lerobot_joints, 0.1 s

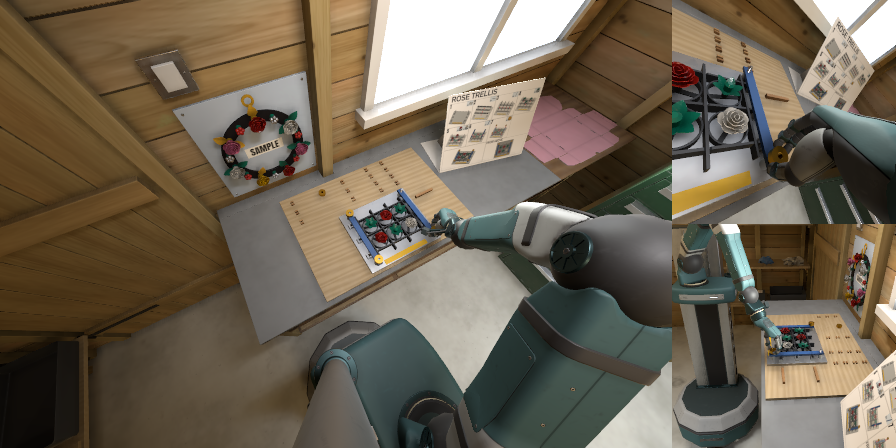R joints -43 37 118 -12 1, 437 376 873, 0 1 -100, 74 68 1, 21, tips 15 27 124, 24 63 125, 6 64 125. Torso joints 654. Base. Head 63 63. Camera -31 229 1585, 21 41 -89, 89 -45 0
{"j1.pos": -43.3, "j2.pos": 37.0, "j3.pos": 118.0, "j4.pos": -12.4, "j5.pos": 0.8, "grip.pos": 22, "thumb_x.pos": 14.9, "thumb_y.pos": 27.1, "thumb_z.pos": 124.1, "index_x.pos": 24.4, "index_y.pos": 63.0, "index_z.pos": 125.2, "middle_x.pos": 6.4, "middle_y.pos": 64.0, "middle_z.pos": 124.9, "t1.pos": 653.7, "forward.pos": 0.0, "left.pos": 0.0, "turn_left.pos": 0.0, "pan.pos": 63.0, "tilt.pos": 62.9}

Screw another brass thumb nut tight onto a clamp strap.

{"j1.pos": -42.1, "j2.pos": 37.4, "j3.pos": 120.4, "j4.pos": -17.7, "j5.pos": 17.4, "grip.pos": 7, "thumb_x.pos": 16.4, "thumb_y.pos": 44.3, "thumb_z.pos": 119.4, "index_x.pos": 22.6, "index_y.pos": 55.1, "index_z.pos": 122.9, "middle_x.pos": 5.8, "middle_y.pos": 55.7, "middle_z.pos": 122.1, "t1.pos": 653.6, "forward.pos": 0.0, "left.pos": 0.0, "turn_left.pos": 0.0, "pan.pos": 62.9, "tilt.pos": 62.9}
